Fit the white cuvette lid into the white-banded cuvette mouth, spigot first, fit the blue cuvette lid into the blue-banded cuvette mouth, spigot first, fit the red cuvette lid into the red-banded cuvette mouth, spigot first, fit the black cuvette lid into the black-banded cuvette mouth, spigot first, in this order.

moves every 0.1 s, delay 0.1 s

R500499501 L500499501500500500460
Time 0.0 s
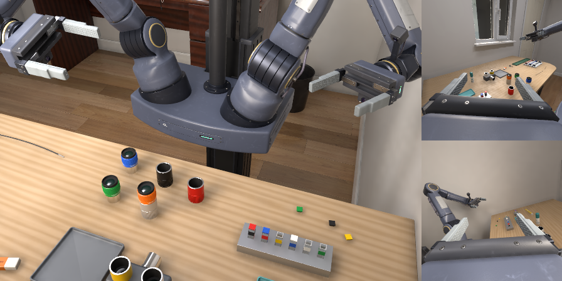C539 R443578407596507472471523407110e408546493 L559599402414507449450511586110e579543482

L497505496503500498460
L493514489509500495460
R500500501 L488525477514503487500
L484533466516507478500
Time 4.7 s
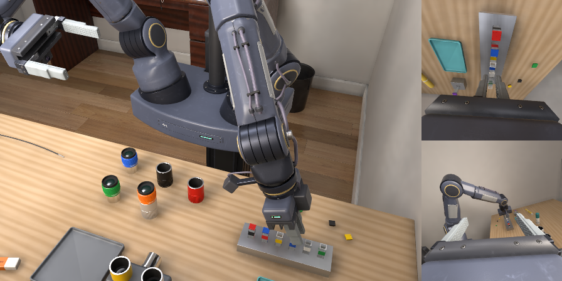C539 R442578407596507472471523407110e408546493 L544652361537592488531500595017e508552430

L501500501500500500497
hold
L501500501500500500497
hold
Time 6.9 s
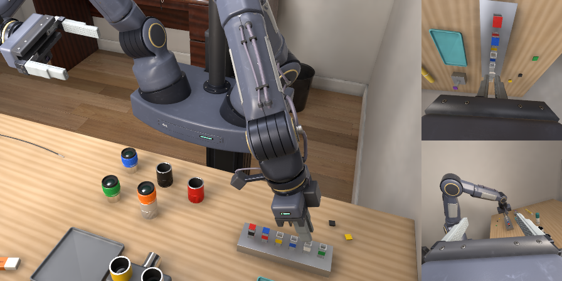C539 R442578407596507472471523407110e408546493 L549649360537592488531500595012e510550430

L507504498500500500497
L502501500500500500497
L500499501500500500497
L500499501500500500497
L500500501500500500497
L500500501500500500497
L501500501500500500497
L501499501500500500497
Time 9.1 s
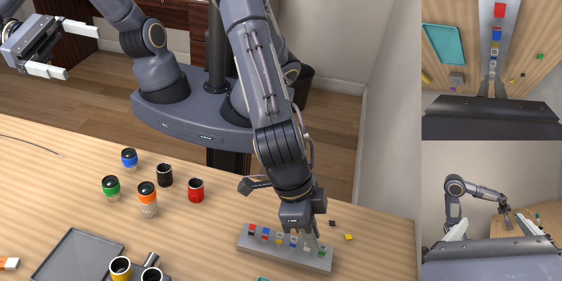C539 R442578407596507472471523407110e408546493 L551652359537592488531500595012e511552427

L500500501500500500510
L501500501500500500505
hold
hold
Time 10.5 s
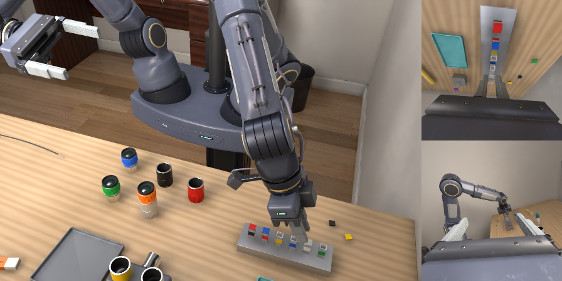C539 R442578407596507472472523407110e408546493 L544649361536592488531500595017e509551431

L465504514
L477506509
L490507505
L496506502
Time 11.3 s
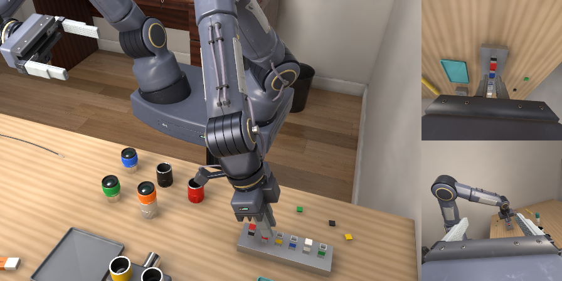C539 R442578407596507472471523407110e408546493 L531652366536593488531500595017e501552436

hold
L501499500500500500497
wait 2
L501500501500500500497
hold
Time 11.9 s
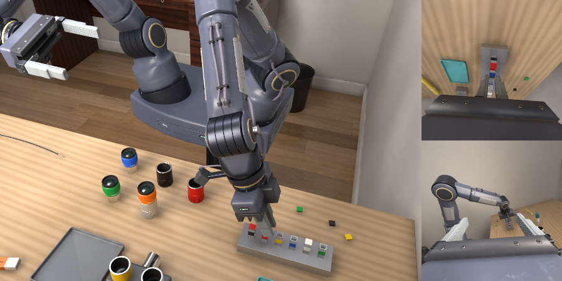C539 R442578407596507472471523407110e408546493 L531652365536593488531500595013e502552435

L501500501500500500497
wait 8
L500498501500500500497
L500495501500500500505
L501492500
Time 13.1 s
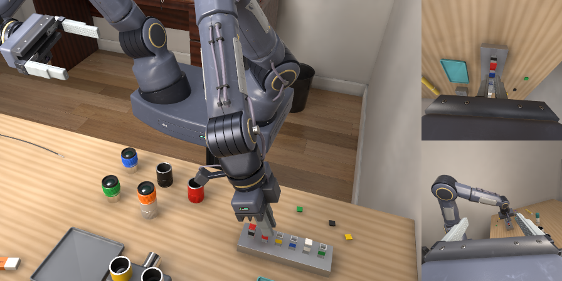C539 R442578407596507472471523407110e408546493 L531652366536593488531500595012e502552436

L504490499
L517492495
L531495490
L535501489
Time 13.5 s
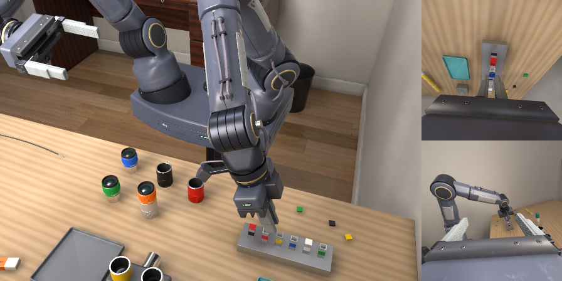C539 R442578407596507472472523407110e408546493 L533649365536593488531500595012e504551436

L528505491
L514505496
L505502499
hold
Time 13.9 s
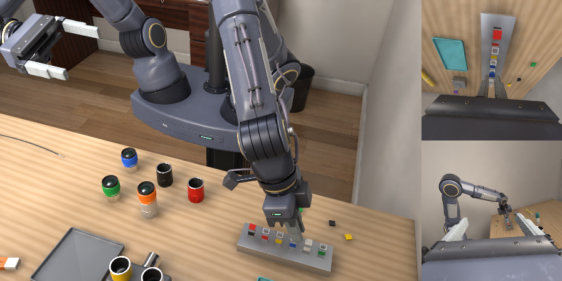C539 R442578407596507472471523407110e408546493 L544650361536593489530500595012e509551431

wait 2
L501500501
L501501501
L501502501
L500502500
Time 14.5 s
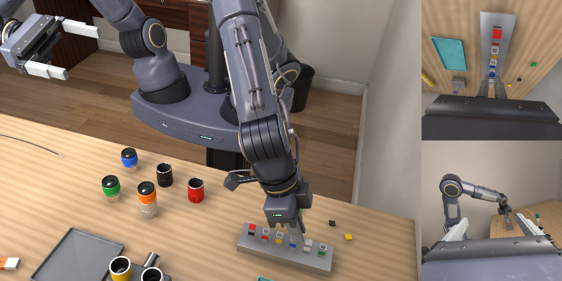C539 R442578407596507472471523407110e408546493 L544651361536593488531500595012e509551430

L500502500
hold
hold
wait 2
L501501501
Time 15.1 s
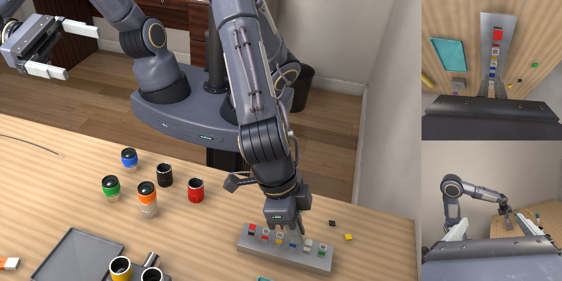C539 R442578407596507472471523407110e408546493 L544652361536593488531500595012e509552430

L501503501
hold
L500501501500500500510
L500501501500500500505
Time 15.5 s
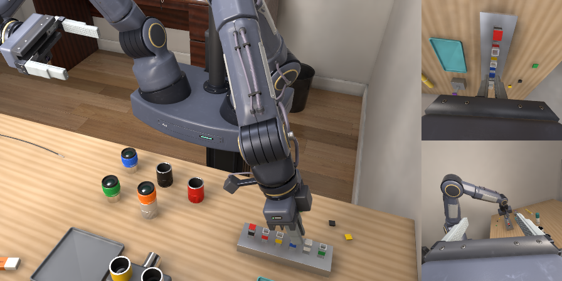C539 R442578407596507472471523407110e408546493 L544652361536593488531500595012e508552429

hold
hold
hold
hold
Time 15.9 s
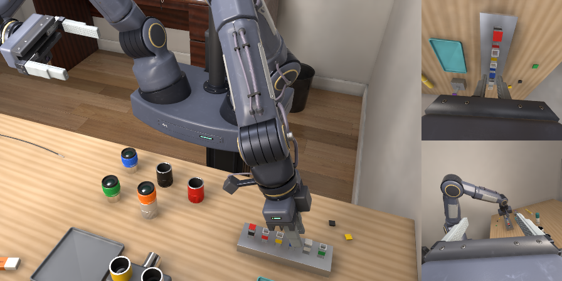C539 R442578407596507472471523407110e408546493 L544653361536593488531500595022e508552429

hold
hold
hold
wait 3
L501494501
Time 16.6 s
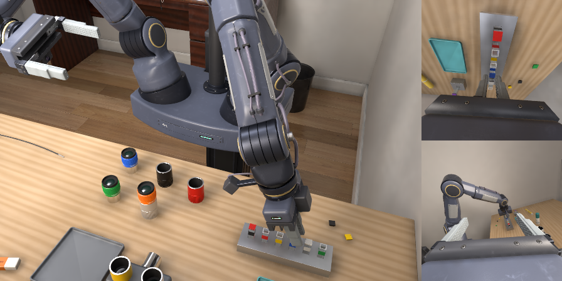C539 R442578407596507472471523407110e408546493 L544653361536593488531500595017e508552429

L499490502
L488489505
L474492509
L462497514
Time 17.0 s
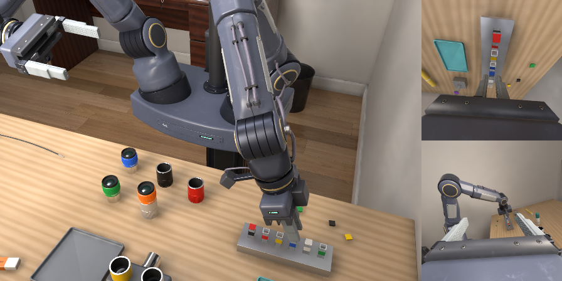C539 R443578407596507472471523407110e408546493 L541650362536593488531500595017e508551432

L458501516500501500500
L466504513
L476506509
L488507505
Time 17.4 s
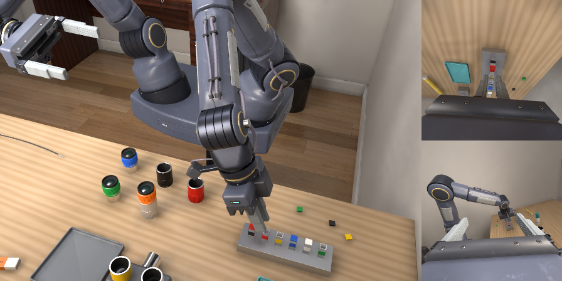C539 R442578407596507472472523407110e408546493 L526650367536592488531500595017e501551438

L496506502
L501504501
hold
hold
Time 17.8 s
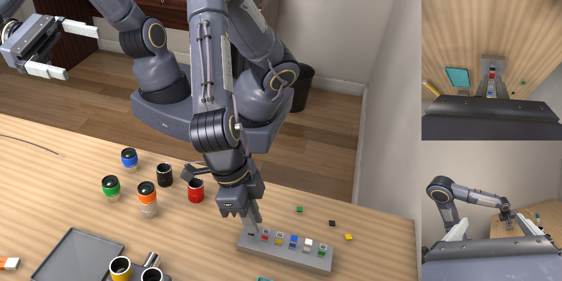C539 R442578407596507472471523407110e408546493 L524653368536593488531500595017e498552438

hold
hold
L500499500500500500497
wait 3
L501499501500500500497
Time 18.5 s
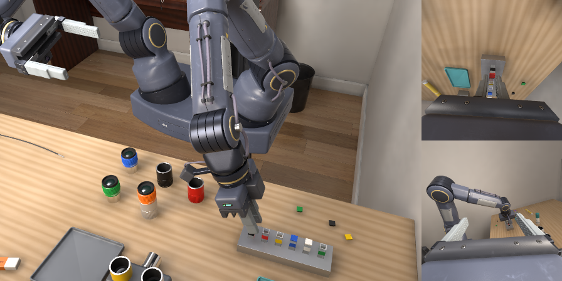C539 R442578407596507472471523407110e408546493 L524652368536593488531500595015e498552438

hold
L501500501500500500497
hold
hold
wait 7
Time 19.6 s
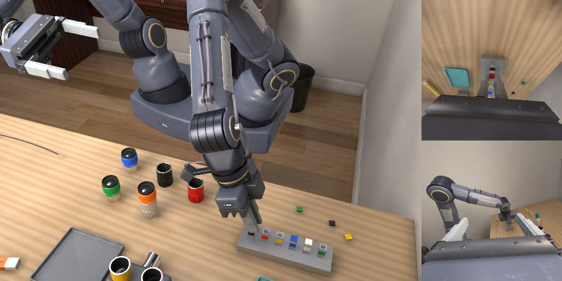C539 R442578407596507472471523407110e408546493 L524653368536592488531500595012e498553438

L501498500500500501497
L501495500500500501497
L501491501500500500497
L502490500500500500497
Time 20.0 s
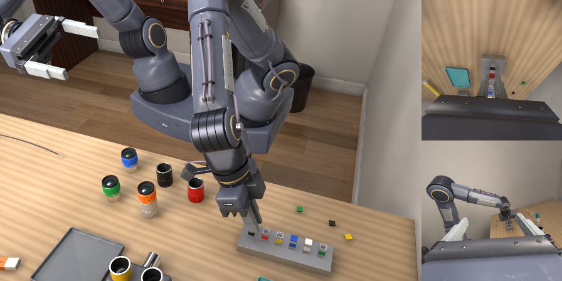C539 R442578407596507472471523407110e408546493 L524652368535593488531500595012e499552438

L509492497500500500497
L517496495500500500497
L518501495500499500497
L513505497500499500497
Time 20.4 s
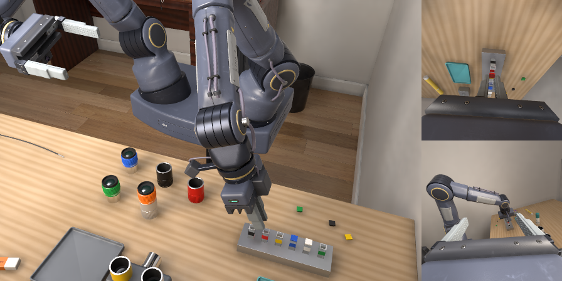C539 R442578407596507472471523407110e408546493 L527649367536593488531500595012e501551438

L506504498500500500497
L503502500500500500497
L501500501499500500497
L501499501499500500497
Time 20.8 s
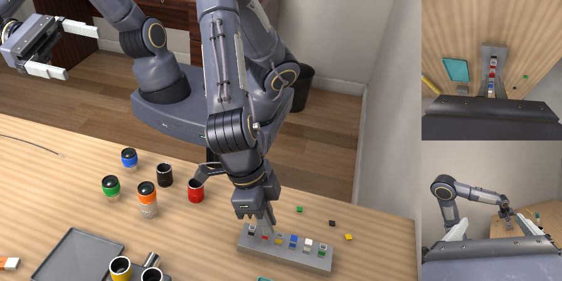C539 R442578407596507472471523407110e408546493 L531651365536593489531500595012e502551436

L500499501500500500497
L500499501500500500497
L500500501500500500497
L501499501500500500497
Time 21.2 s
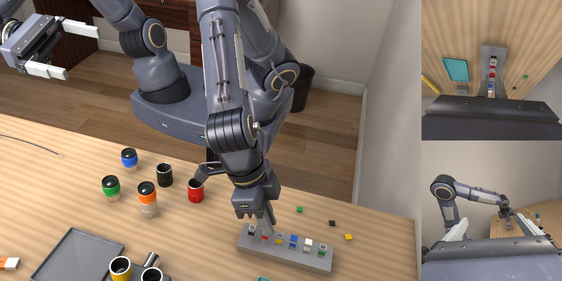C539 R442578407596507472471523407110e408546493 L531651366536593488531500595012e502551436

L501500501500500500497
L501500500500500500497
L501501500500500500497
L501502500500500500497
L500502501500500500497
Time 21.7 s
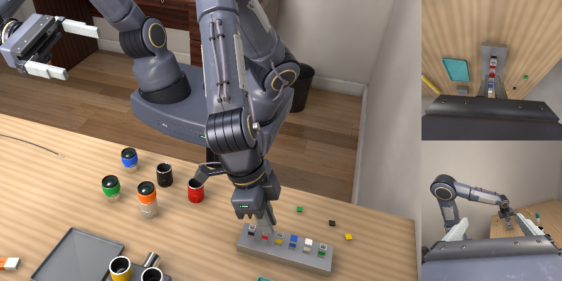C539 R442578407596507472471523407110e408546493 L531651365536593488531500595012e502551436

L500502501500500500497
L500501501500500501497
L501501501500500501497
L501500501500500500497
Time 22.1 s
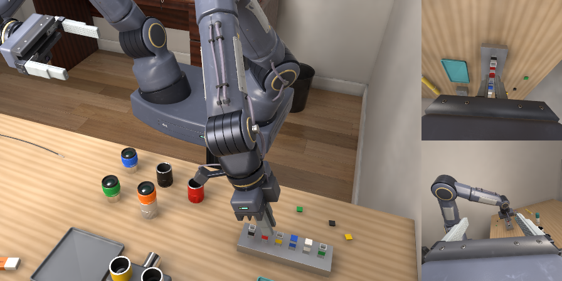C539 R442578407596507472471523407110e408546493 L531652366536593489531500595012e502552436

L501499501500500500497
L500499500500500500505
hold
L501501501
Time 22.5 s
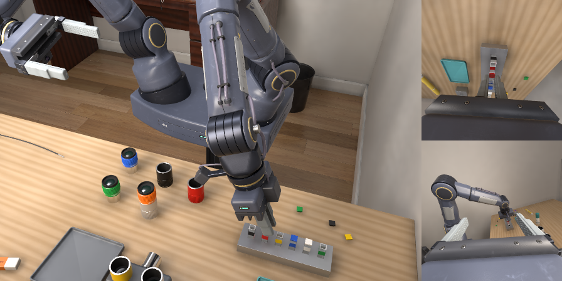C539 R442578407596507472471523407110e408546493 L531652366535593489531500595012e502552436

L501502501
L501502501
L500501501500500500510
L501500501500500500505
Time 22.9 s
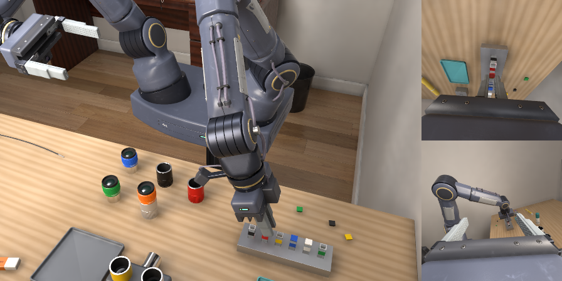C539 R442578407596507472471523407110e408546493 L531653366536593489531500595012e502552435

hold
hold
hold
hold
L500495500
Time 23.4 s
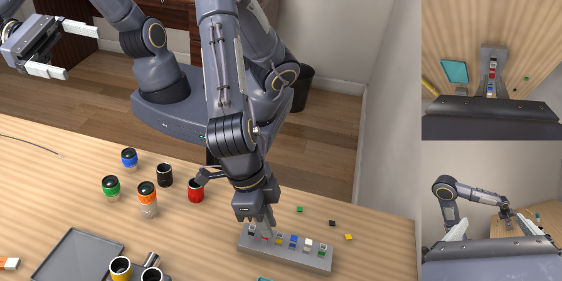C539 R442578407596507472471523407110e408546493 L531653366536593489531500595017e502552435

L502491501499500500510
L509491504
L519496508500498500500
L531501511501497501500
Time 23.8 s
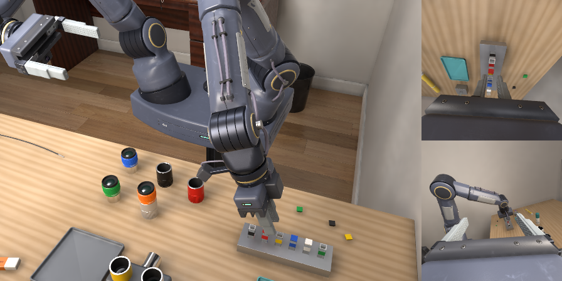C539 R442578407596507472472523407110e408546493 L533650367536593488531500595027e503551437

L540505514500496501500
L545507517500495501500
L544509517500495500500
L544511516500495500500
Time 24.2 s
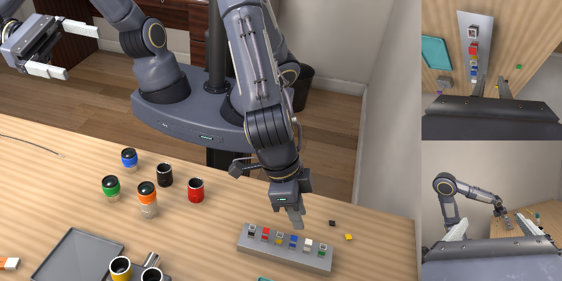C539 R442578407596507472472523407110e408546493 L549652372535593491525500597027e510548436

L543512516500495500500
L538513514500496501500
L531513512500497501500
L521513509500498500500
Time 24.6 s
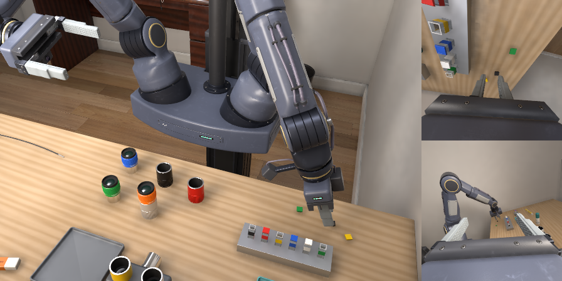C539 R442578407596507472471523407110e408546493 L565658379535594493519500598027e518547431

L511510505500498500500
L504506502
hold
hold
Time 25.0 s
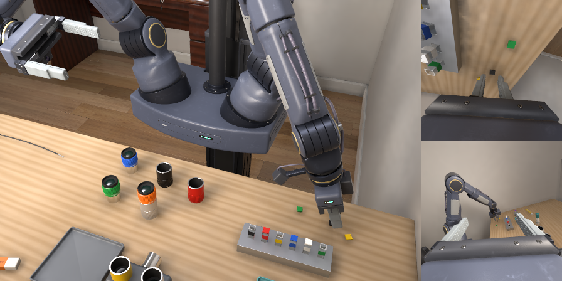C539 R442578407596507472471523407110e408546493 L569662380535594494516500599027e521548428

L500499501
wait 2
L501502501
L501505501
L501506501
L500505501
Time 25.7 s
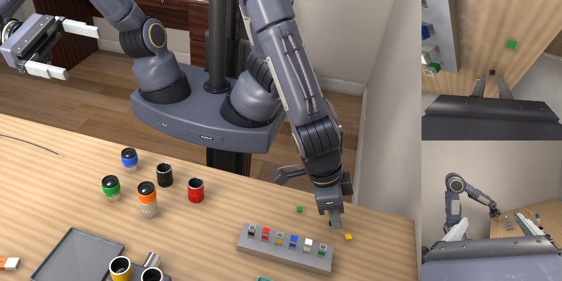C539 R442578407596507472471523407110e408546493 L570663380535594494516500599027e521549427

hold
hold
hold
L500499501500500500495
hold
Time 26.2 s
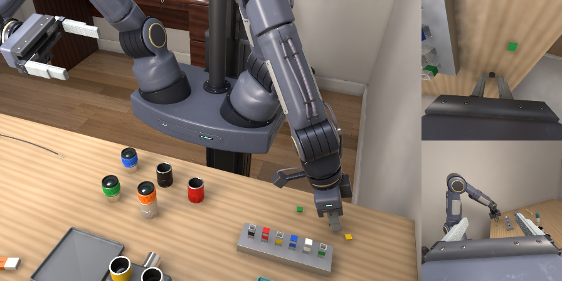C539 R442578407596507472471523407110e408546493 L569664380535594494516500599027e521549426

hold
L501500501500500500495
L501500501500500500495
L501499500500500500495
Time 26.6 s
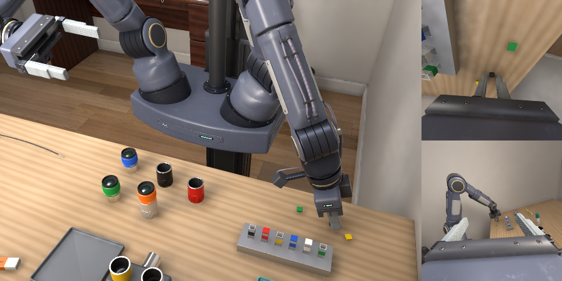C539 R442578407596507472471523407110e408546493 L570664380535594494516500599017e521549426

L500499500500500500495
L500499501500500500495
L500500501500500500496
hold
hold
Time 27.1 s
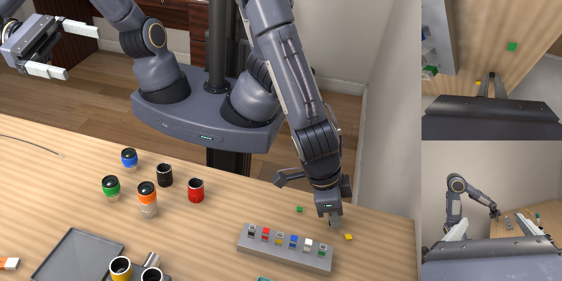C539 R442578407596507472471523407110e408546493 L569664380535594494516500599012e521550426

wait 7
L500496501
L500491501
L496483500499501500500
L490477498500502500500
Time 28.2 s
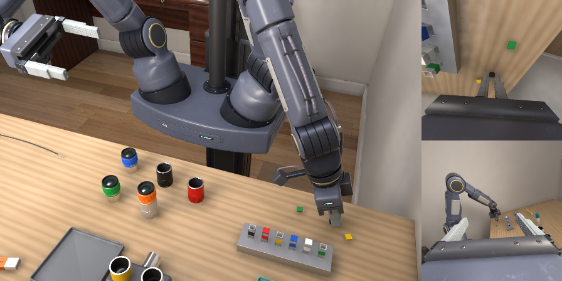C539 R443578407596507472471523407110e408546493 L569662380535594494517500599012e521549427

L475473494500503500500
L461473490500504499500
L450478488500505499500
L447485487500505500500
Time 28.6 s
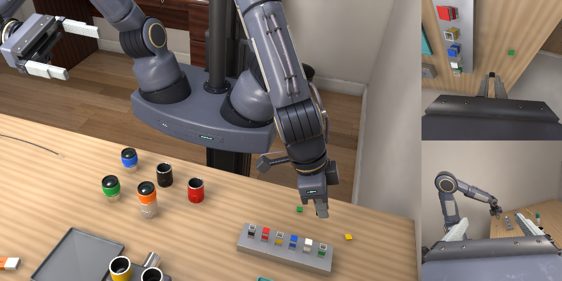C539 R443578407596507472472523407110e408546493 L557651377535593492521500598012e517545435

L446491487500504501500
L448495487500504501500
L452499488500504500500
L460503490500504500500
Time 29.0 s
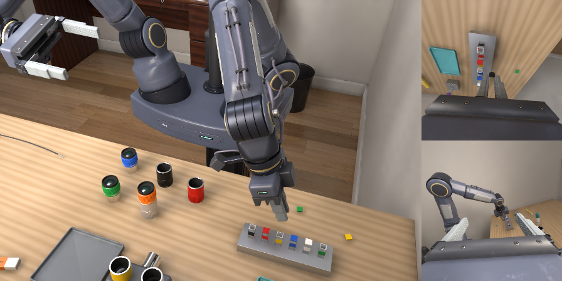C539 R442578407596507472471523407110e408546493 L535648371534593490527500596012e507547440

L472506494
L483507496500502501500
L493504499
L498501500
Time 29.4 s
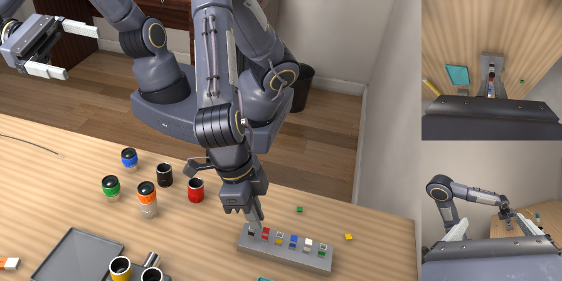C539 R442578407596507472471523407110e408546493 L524650368534593489531500595012e501551439

hold
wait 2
L501501500
L501502500
L501502500
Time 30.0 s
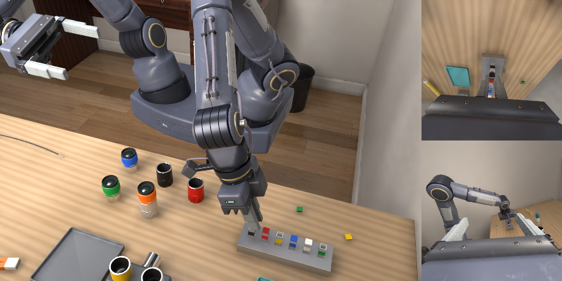C539 R442578407596507472471523407110e408546493 L524651368534594489531500595012e500551439

L500502501
hold
L501501501
hold
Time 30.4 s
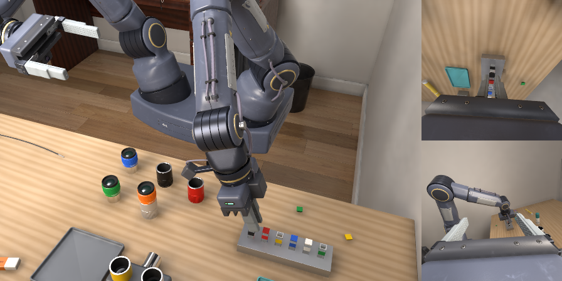C539 R442578407596507472471523407110e408546493 L524652368534593489531500595012e500552438

hold
hold
L500502501
L500503501
hold
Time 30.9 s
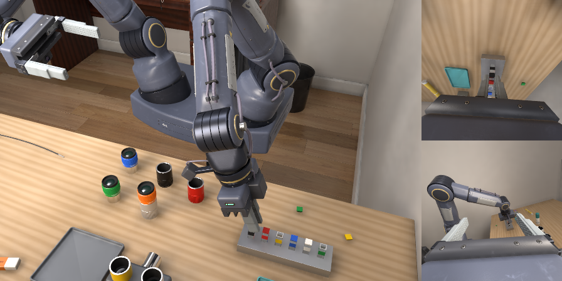C539 R442578407596507472471523407110e408546493 L524652368534593489531500595012e500552438

L501501501500500500510
L501501500500500500505
hold
hold
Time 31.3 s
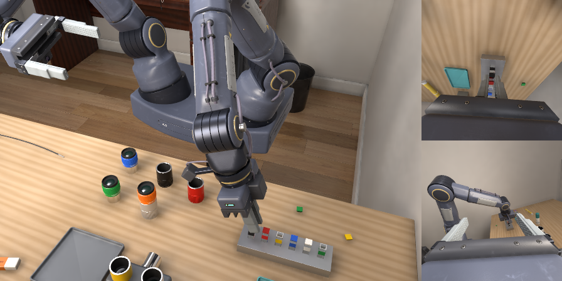C539 R442578407596507472471523407110e408546493 L524653368534593489531500595012e500552438

L501500501
hold
hold
hold
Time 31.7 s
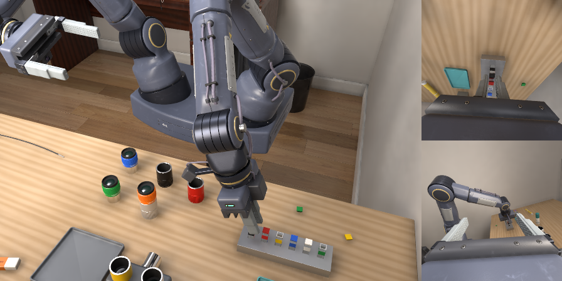C539 R442578407596507472471523407110e408546493 L524653368534593489531500595017e500552438

L500495501
L500489501
L499482501
L497477502500500500540
L491468504500500500540
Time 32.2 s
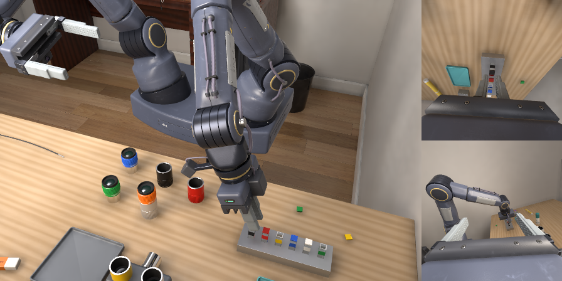C539 R442578407596507472472523407110e408546493 L524649368534593489531500595017e501550440

L486461506500500500540
L483462506500500500540
L485469506500500500540
L489477505500500500540
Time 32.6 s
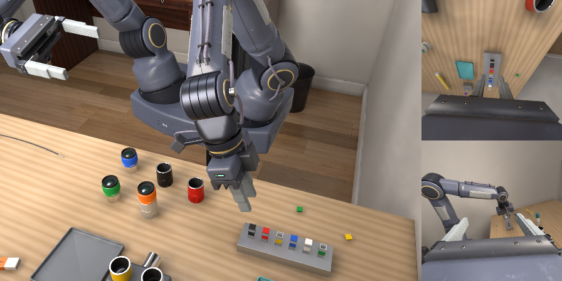C539 R442578407596507472472523407110e408546493 L519635370533594489531500595035e503546447

L492484504500500500540
L496492502500500500540
L499497501500500500531
hold
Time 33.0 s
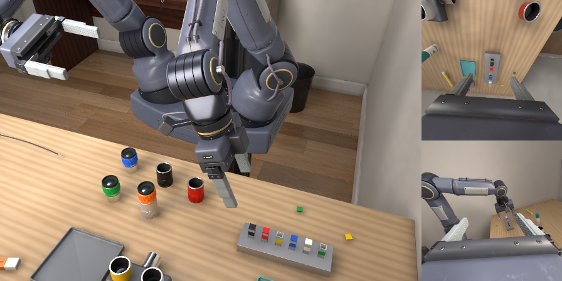C539 R442578407596507472472523407110e408546493 L515628371534594489531500595093e504545450

hold
hold
hold
hold
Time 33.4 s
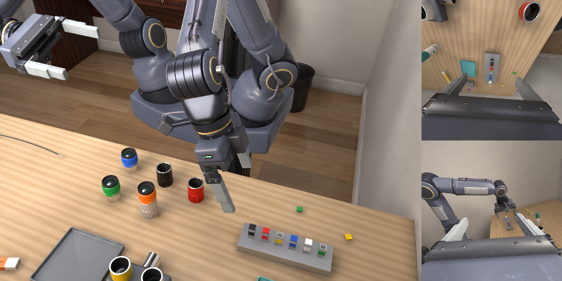C539 R442578407596507472471523407110e408546493 L515628371534594489531500595110e504545450

hold
hold
hold
hold
